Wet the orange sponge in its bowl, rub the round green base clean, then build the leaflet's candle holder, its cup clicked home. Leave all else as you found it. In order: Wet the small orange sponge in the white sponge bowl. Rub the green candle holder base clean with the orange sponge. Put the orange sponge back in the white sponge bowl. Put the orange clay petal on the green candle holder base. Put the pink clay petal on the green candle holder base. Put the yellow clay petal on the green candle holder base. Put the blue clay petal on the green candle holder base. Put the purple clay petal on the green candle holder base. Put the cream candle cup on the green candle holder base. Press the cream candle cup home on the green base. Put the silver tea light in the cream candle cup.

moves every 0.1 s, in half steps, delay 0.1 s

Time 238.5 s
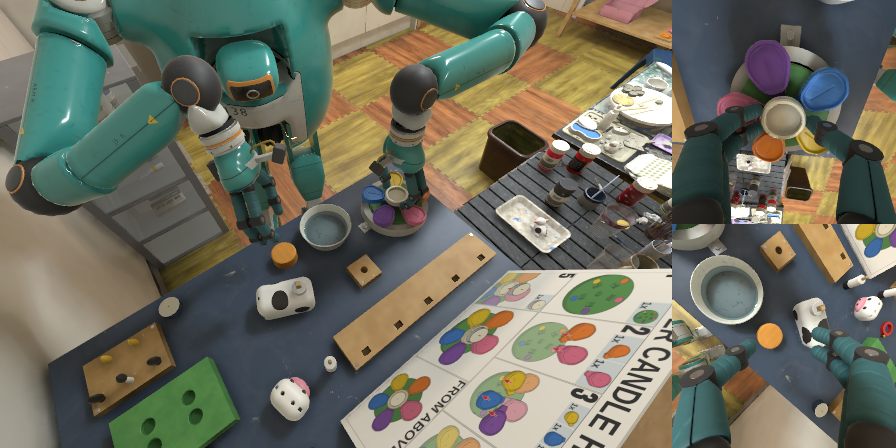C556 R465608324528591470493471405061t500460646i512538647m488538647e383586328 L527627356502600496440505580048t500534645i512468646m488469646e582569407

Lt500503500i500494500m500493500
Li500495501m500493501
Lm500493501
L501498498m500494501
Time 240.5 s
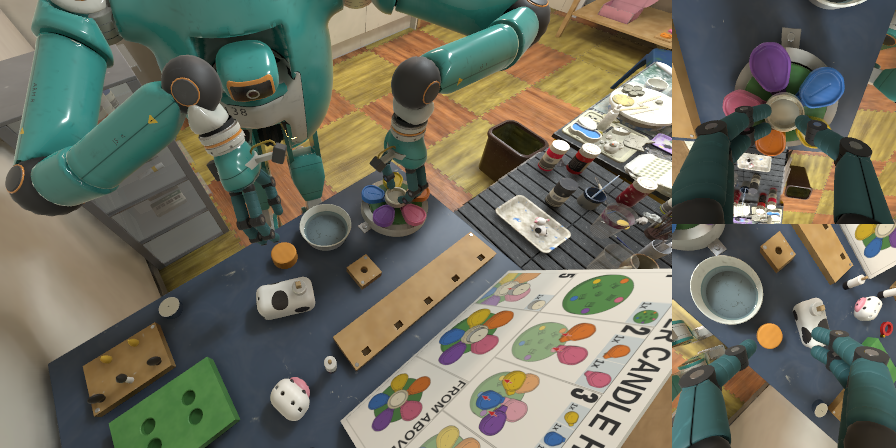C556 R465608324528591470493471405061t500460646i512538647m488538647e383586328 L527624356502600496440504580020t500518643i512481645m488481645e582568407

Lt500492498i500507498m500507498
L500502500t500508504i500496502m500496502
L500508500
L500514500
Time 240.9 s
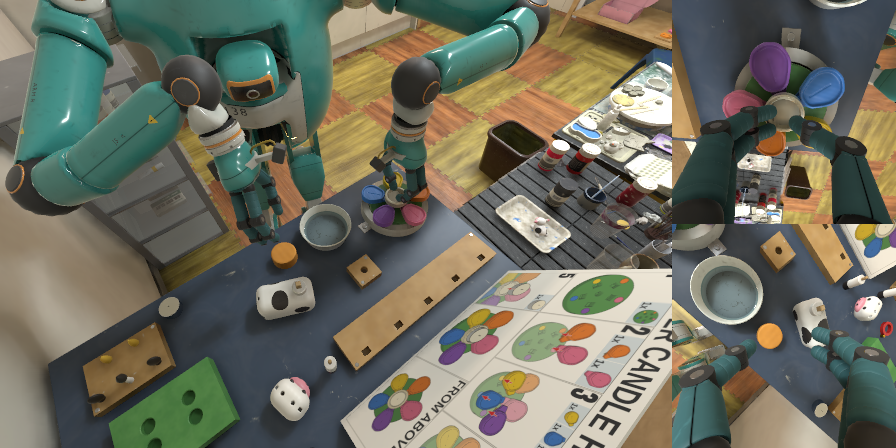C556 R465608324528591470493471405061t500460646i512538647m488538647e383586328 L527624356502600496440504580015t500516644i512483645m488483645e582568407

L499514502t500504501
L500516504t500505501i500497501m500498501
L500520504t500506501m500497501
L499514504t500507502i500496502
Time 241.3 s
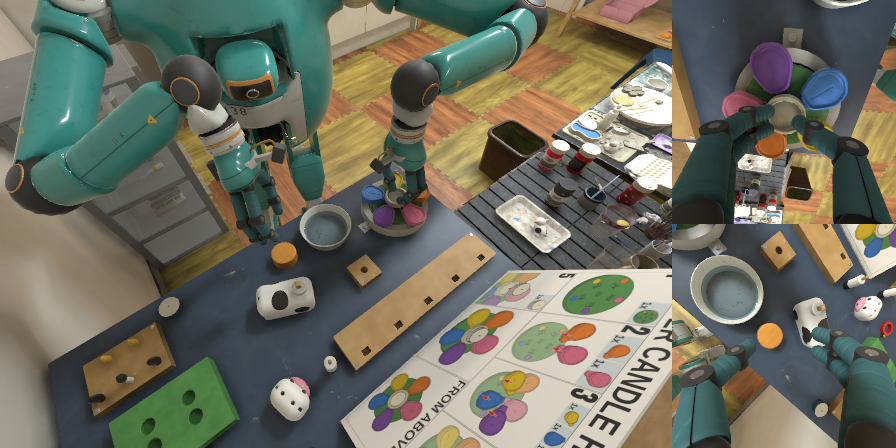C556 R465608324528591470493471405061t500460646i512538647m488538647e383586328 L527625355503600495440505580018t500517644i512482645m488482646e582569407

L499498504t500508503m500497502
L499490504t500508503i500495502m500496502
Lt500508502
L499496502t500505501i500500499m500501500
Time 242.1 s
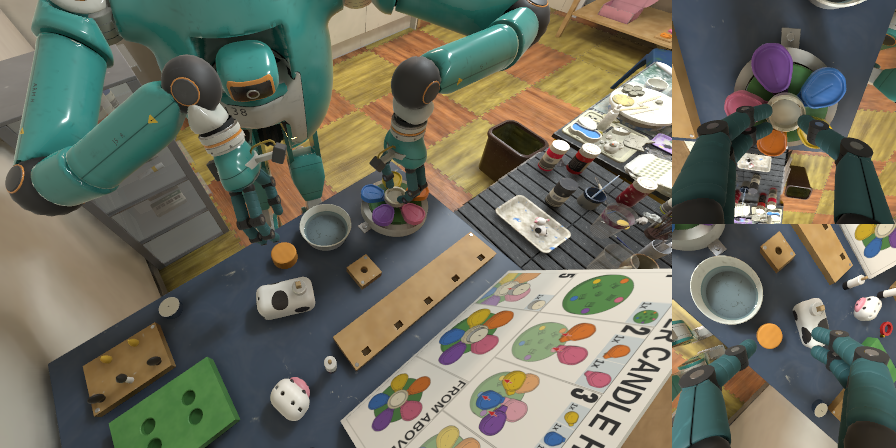C556 R465608323528591470497470405060t500461646i512538647m488538647e382585328 L527623356502600496440504580026t500523646i512480646m488480647e582568407

R440506472488448525500t500505500i500495500m500495500e430442487 L500460500
R421508460485430531500i500498500m500498500 L502446501
R414510457486420535500t500507499i500495499m500495499 L520438504499502497500
R415514459488418536500t500503499i500497499m500497499 L550436509496500494500
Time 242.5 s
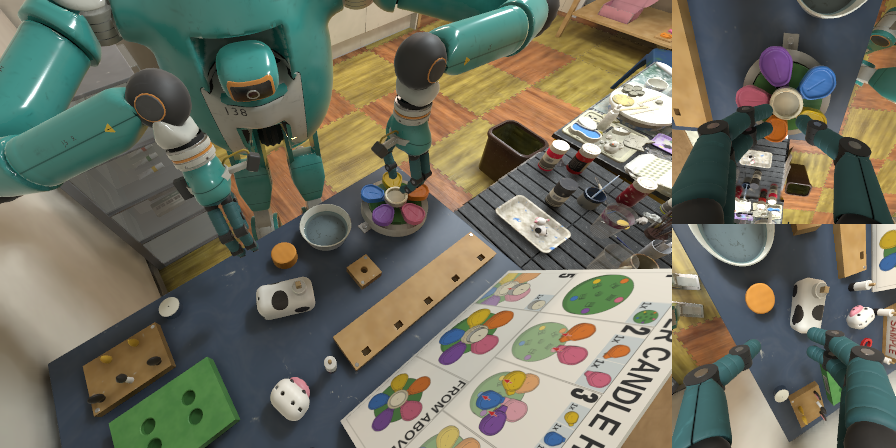C556 R449609315521594472548465419050t500466646i512533647m488533647e365573327 L529612356503600496440505580025t500522646i512480646m488480647e583560407

R420520459488418536500t500501500i500499500m500499500 L577450518493500491500
R420524459488418534500 L596474524488500487500
R413534458494420532500e437482528 L605492523485500483500
R407548454494422530500t500499500e436488535 L605500523487500484500
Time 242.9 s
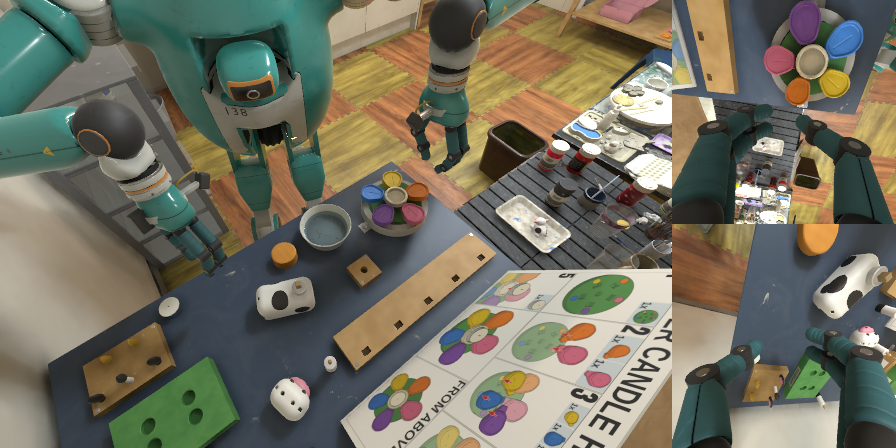C556 R430615306512596475591479465047t500468645i512532647m488532647e350566332 L549605360513598487441518579025t500522646i512480646m488480647e586542427

R412556456496430526500 L603502522487500484500
R430550465497440523500 L605500523487500484500
R453540477498456516500 L597502522489500485500
R471526486498474510500 L581502518490500487500
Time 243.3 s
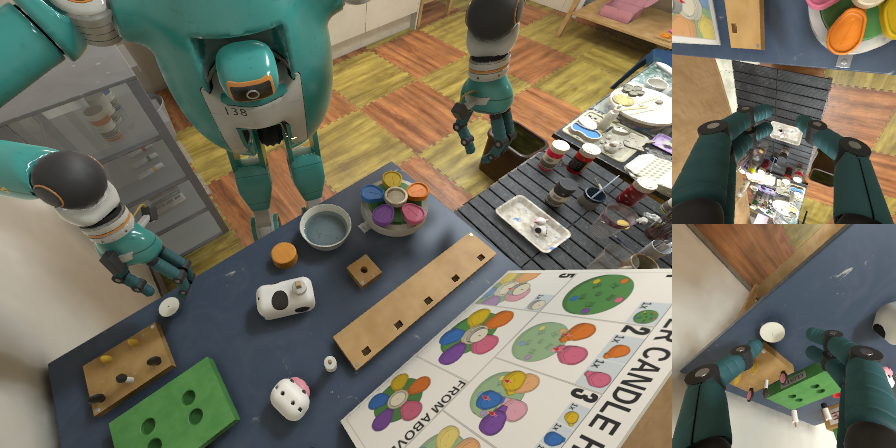C556 R414625299507597477599495509048t500467645i512532647m488532647e341564337 L571606365524595479444531577025t500522646i512480646m488480647e578517441

R486514492500486506500 L559502513492500493500
L542500508494500493500
L527500507
L512500503
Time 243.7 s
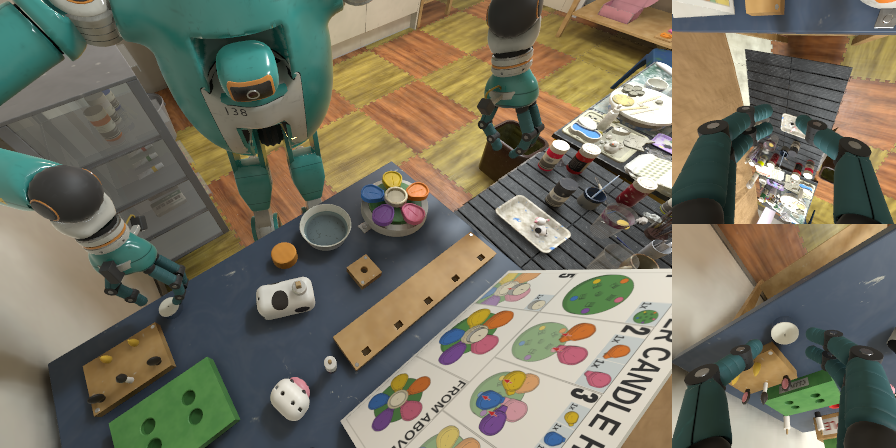C556 R413627298505597477599498515048t500467645i512532647m488532647e340564338 L581606367528593475446537575025t500522646i512480646m488480647e574510443

R500500500
hold
hold
hold
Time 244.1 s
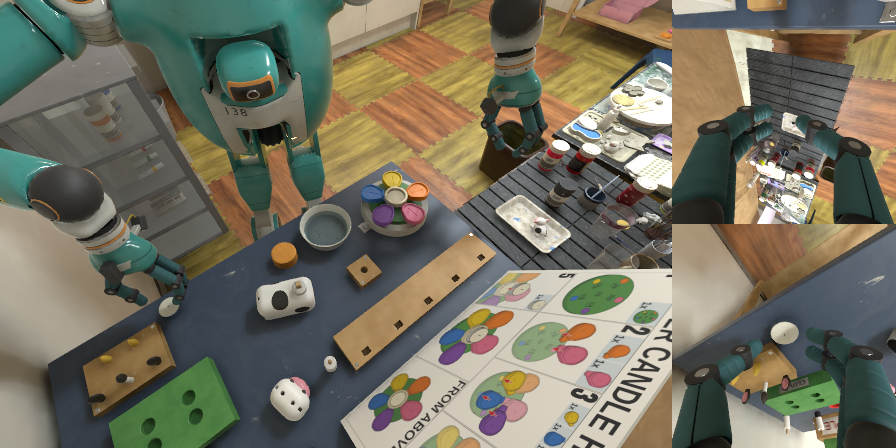C556 R413627298505597477599498515048t500467645i512532647m488532647e340564338 L581606367528593475446537575025t500522646i512480646m488480647e574510443

R500506496514500502500
R500514489529498503500
R501518487531498504500
R502520490527500502500
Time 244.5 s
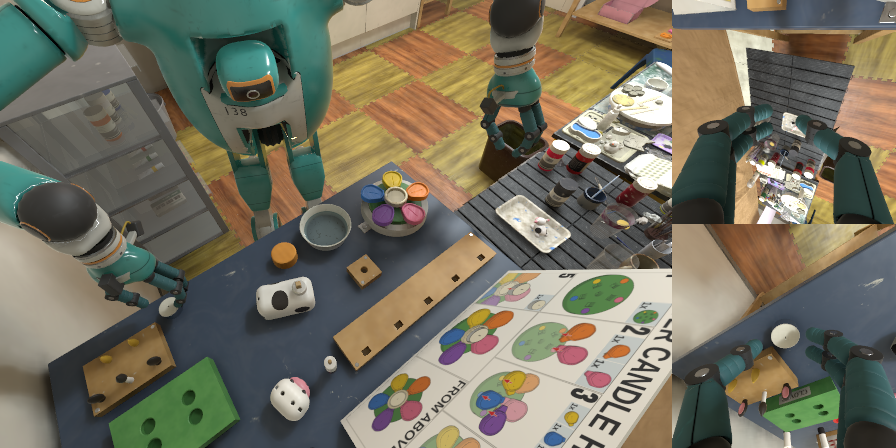C556 R413630296504600493599497515048t500467645i512532647m488532647e345565335 L581606367529593475446537575025t500522646i512480646m488480647e574510443

R500522494516500502500
R501522498
R499520502
R499516502
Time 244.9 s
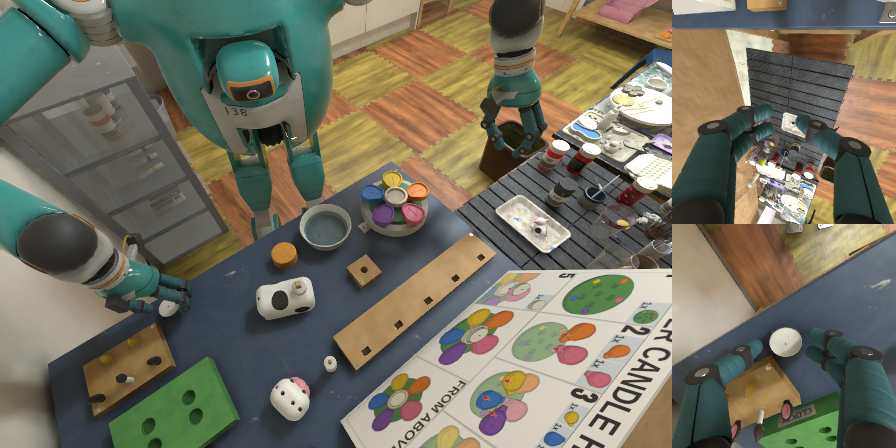C556 R413634296503600501599497515048t500467645i512532647m488532647e348568333 L581606367528593475446537575025t500522646i512480646m488480647e574510443

hold
hold
hold
Rt500508500i500491500m500491500
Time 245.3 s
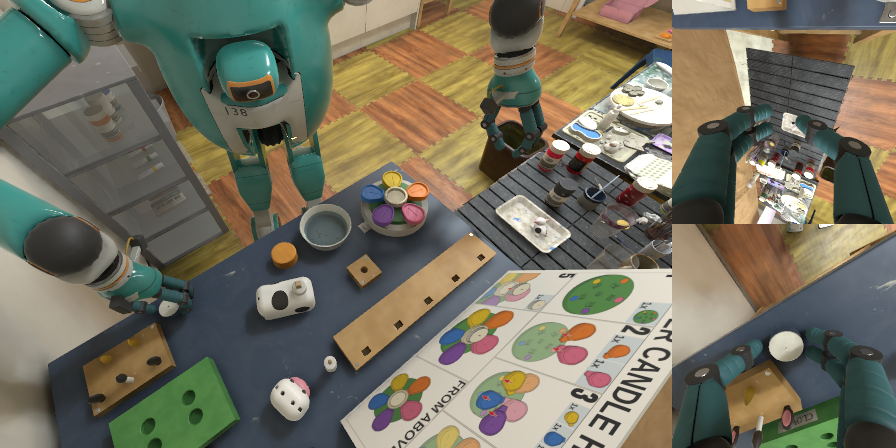C556 R413635296503600500599497515048t500467645i512532647m488532647e348568334 L581606367528593475446537575025t500522646i512480646m488480647e574510443

Rt500512500i500488500m500488500
Rt500512500i500488500m500488500
Rt500505500i500496500m500496500
Rt500509496i500493497m500492497
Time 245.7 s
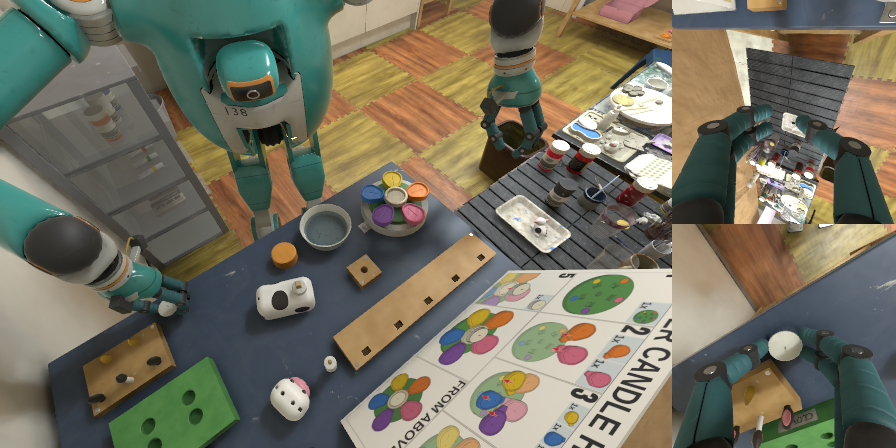C556 R413635296503600500599497515032t500475646i512523647m488524648e348568334 L581606367529593475446537575025t500522646i512480646m488480647e574510443

Rt500520491i500485494m500484494
Rt500528487i500479491m500478491
Rt500527488
R500492500t500527488i500478492m500478492
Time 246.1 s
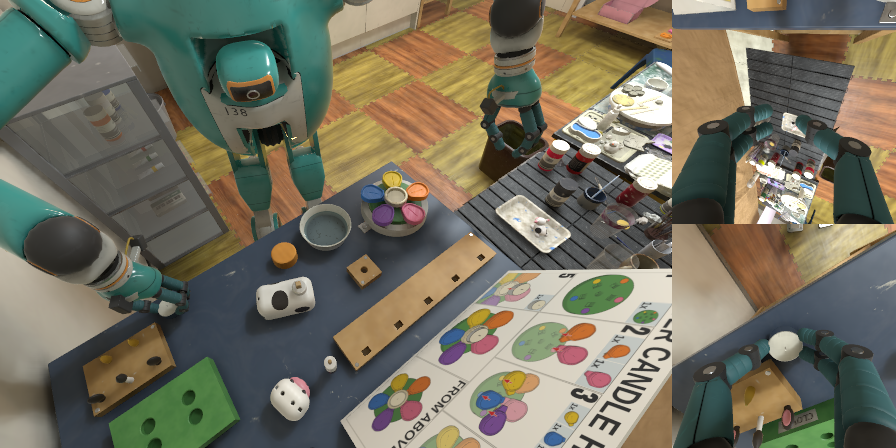C556 R413635296503600500599497515029t500477645i512522646m488523646e348568334 L581606367528593475446537575025t500522646i512480646m488480647e574510443

R500480500
R501460498
R501444498500498500500
R506424502500496500500
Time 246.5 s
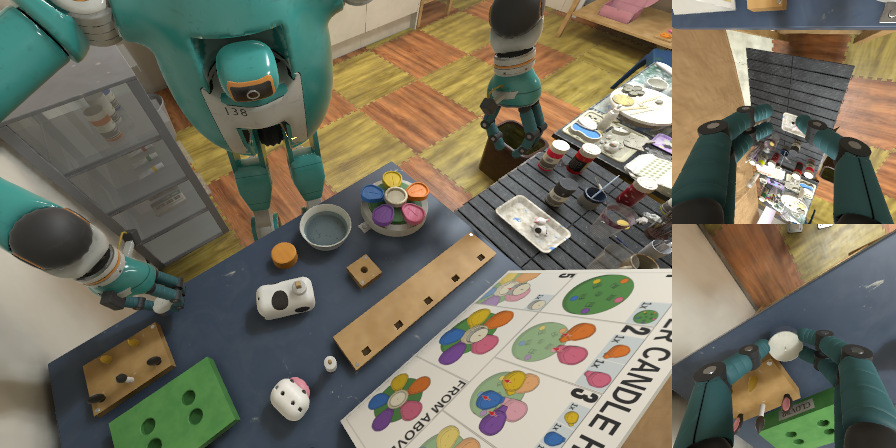C556 R413627296503600500599497516029t500477645i512522646m488522646e347565333 L581606367528593475446537575025t500522646i512480646m488480647e574510443

R510404506500494500500
R534416516500490500500
R570454535502486501500e545484473
R595490549502486501500
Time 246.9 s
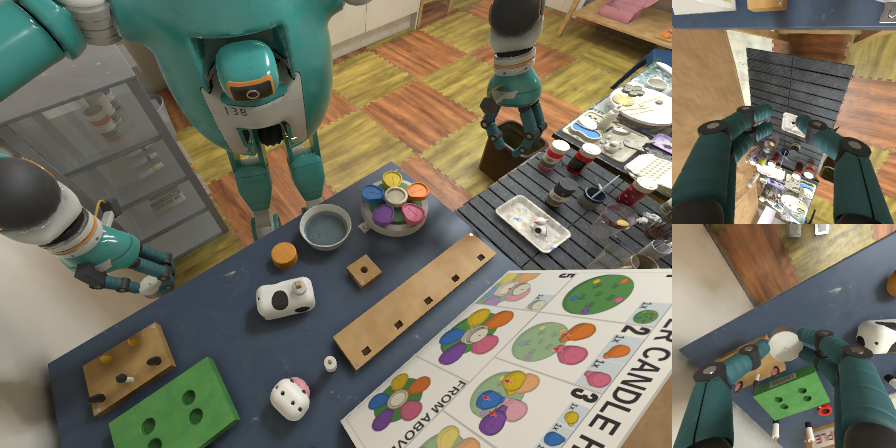C556 R418612299504600500598496521029t500477645i512522646m488522646e348559331 L581606367529593475446537575025t500522646i512480646m488480647e574510443

R604508553500486500500
R603516555500488500500
R601510554500488500500
R602506552500488500500
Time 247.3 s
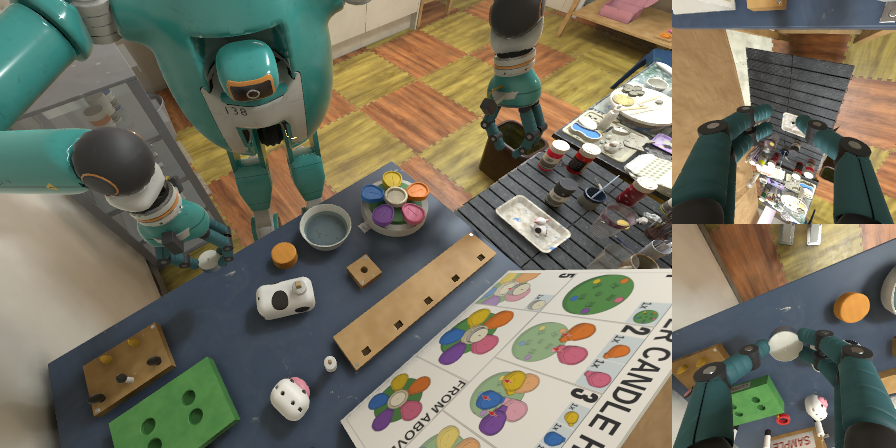C556 R443613312503600501595497532029t500477645i512522646m488522646e369563323 L581606367529593475446537575025t500522646i512480646m488480647e574510443

R604504553500488500500
R604502553501488498500
R603500555501490498500
R601498554498490499500
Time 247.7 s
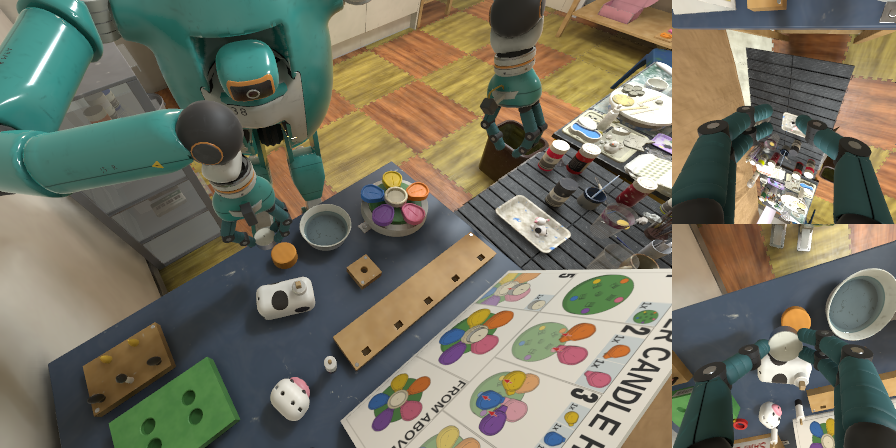C556 R466614323503600502592497540029t500477645i512522646m488522646e391565321 L581606367529593475446537575025t500522646i512480646m488480647e574510443

R602500552498488499500e605492508
R604500553501488498500
R604502553501488498500
R603504555498488499500
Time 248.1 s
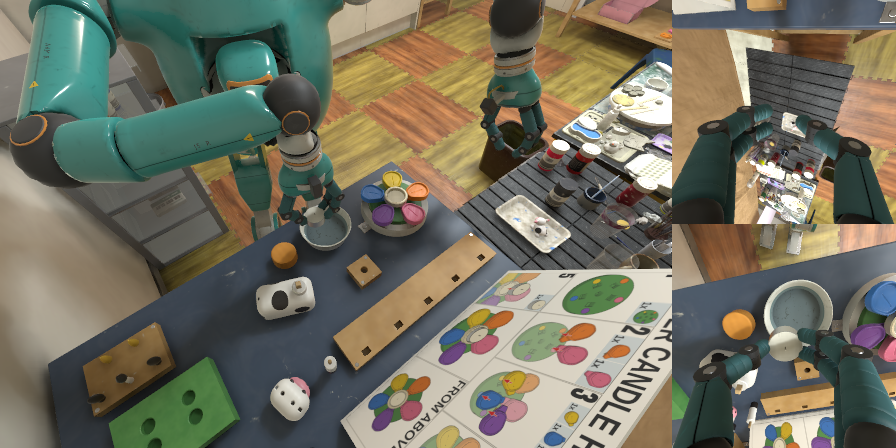C556 R489614335503600502588497548029t500477645i512522646m488522646e415564324 L581606367529593475446537575025t500522646i512480646m488480647e574510443

R601504554498486499500
R601508554501486498500
R602514552501490498500
R593516548499492497500
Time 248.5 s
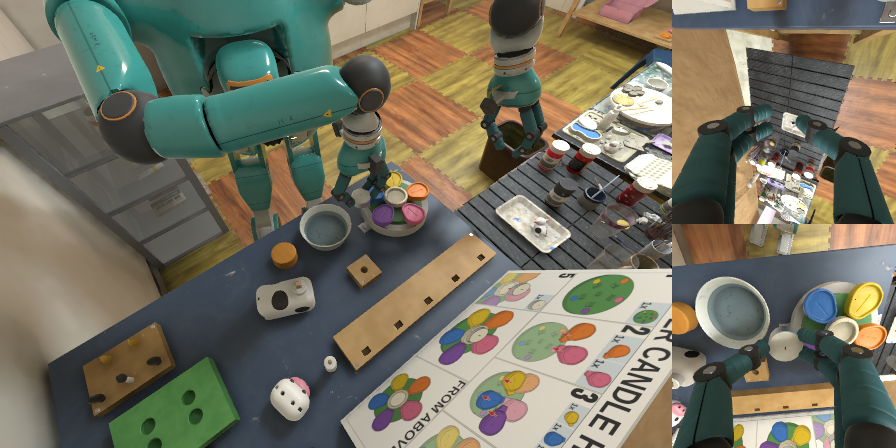C556 R512616347502600503583497556029t500477645i512522646m488522646e437563336 L581606367529593475446537575025t500522646i512480646m488480647e574510443

R575516539499492497500
R554514526
R533508515498498499500
R516504509
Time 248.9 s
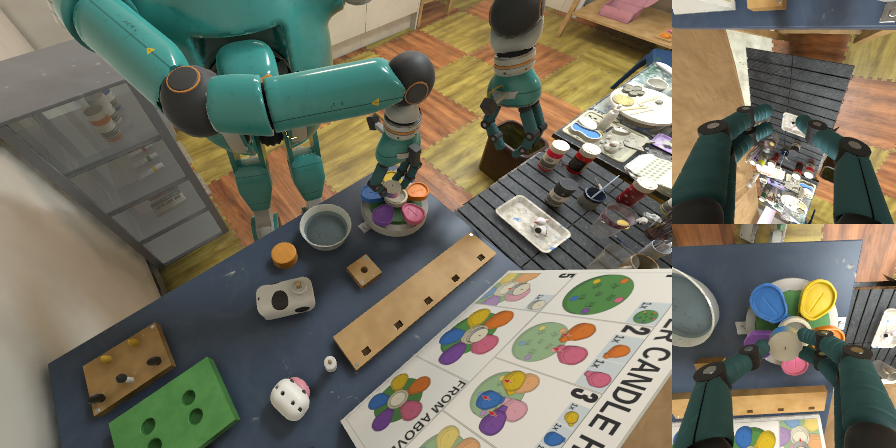C556 R524619353502600502581497559029t500477645i512522646m488522646e447562344 L581606367529593475446537575025t500522646i512480646m488480647e574510443

hold
R502500501501500498500
hold
hold
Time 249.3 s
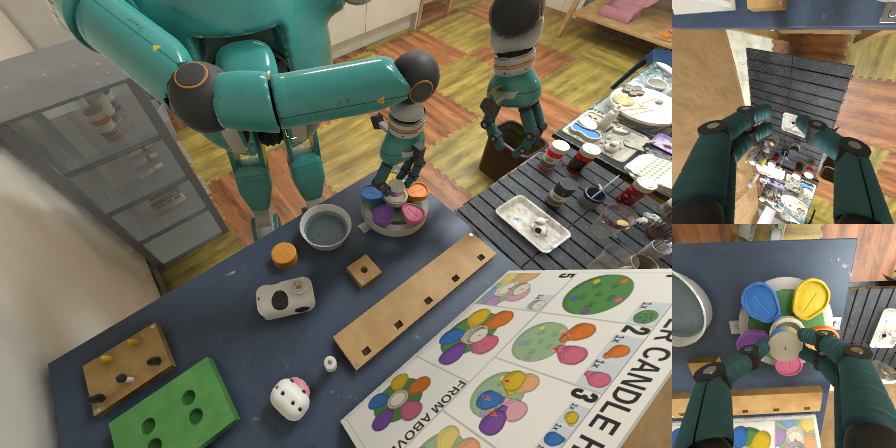C556 R525619353503600502580497559029t500477645i512522646m488522646e449562347 L581606367528593475446537575025t500522646i512480646m488480647e574510443

hold
R504502500
R508504501
R507504503
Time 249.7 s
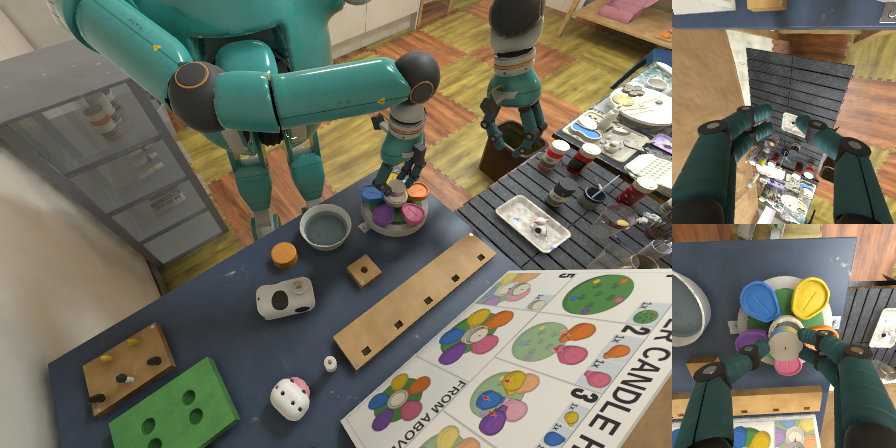C556 R526620354503600502580496559029t500477645i512522646m488522646e450562347 L581606367529593475446537575025t500522646i512480646m488480647e574510443

R504506501
R500510500
R500514500
R500514500
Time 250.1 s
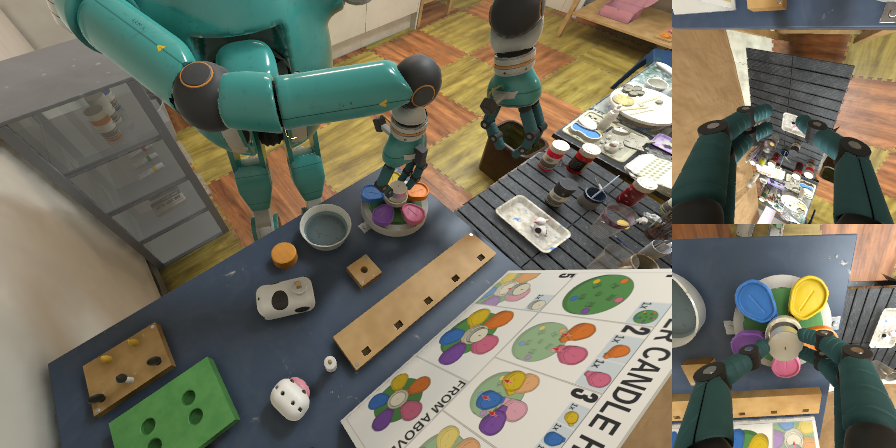C556 R526621354503600502580496559029t500477645i512522646m488522646e450563348 L581606367529593475446537575025t500522646i512480646m488480647e574510443

R500512500
R500512500
R500510500
hold
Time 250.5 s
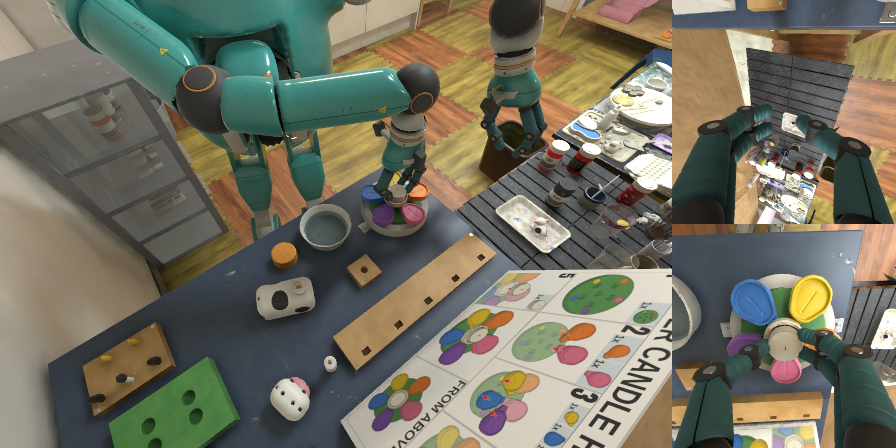C556 R526625354503600502580496559029t500477645i512522646m488522646e450565349 L581606367528593475446537575025t500522646i512480646m488480647e574510443

hold
Rt500521492i500484495m500483494
Rt500507498i500494499m500494499
Rt500499500i500501500m500501500
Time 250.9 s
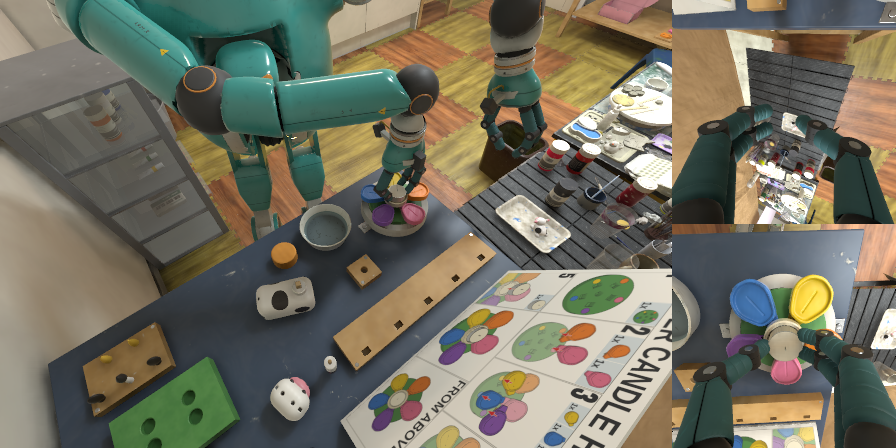C556 R526625354503600502580496559029t500477645i512522646m488523646e450565349 L581606367529593475446537575025t500522646i512480646m488480647e574510443

Rt500498500i500502500m500502500
Rt500497500i500503500m500504500
Rt500497500i500504500m500504500
Rt500489500i500512500m500513500
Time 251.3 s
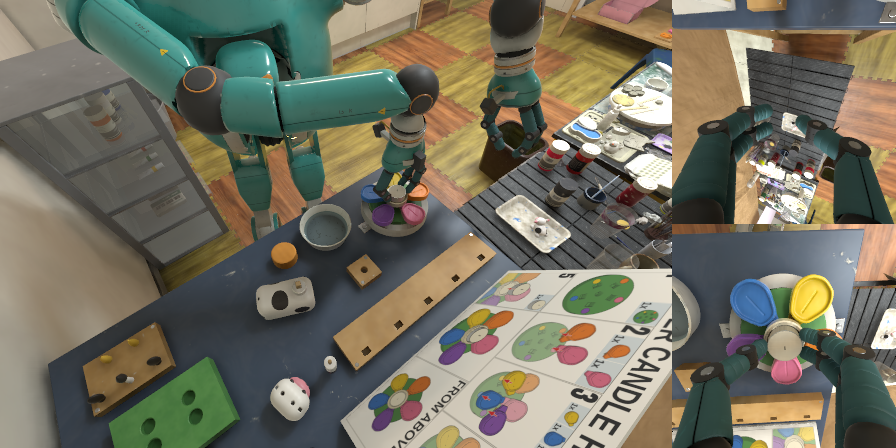C556 R526625354503600502580496559035t500473645i512525646m488525646e450565348 L581606367528593475446537575025t500522646i512480646m488480647e574510443

Rm500511500
Ri500508500m500508500
hold
R500498500
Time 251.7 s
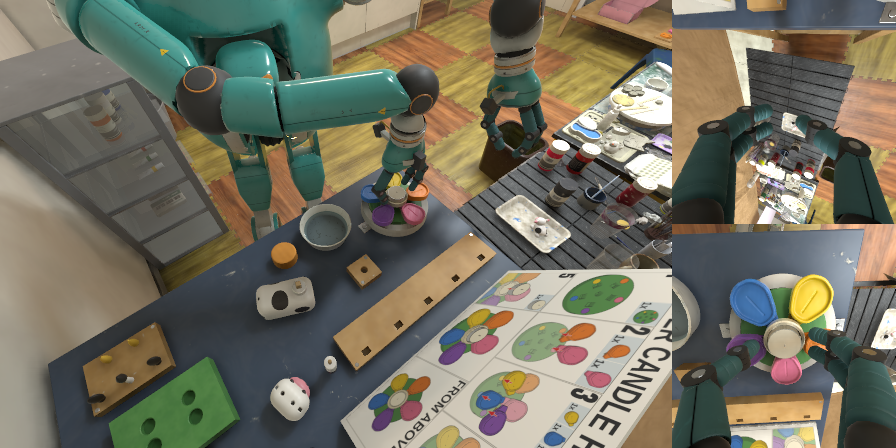C556 R526625354503600502580496559055t500463645i512535646m488536646e450565348 L581606367528593475446537575025t500522646i512480646m488480647e574510443

R500486500
R500472500
R498458499e501470492
R495448502e498466488
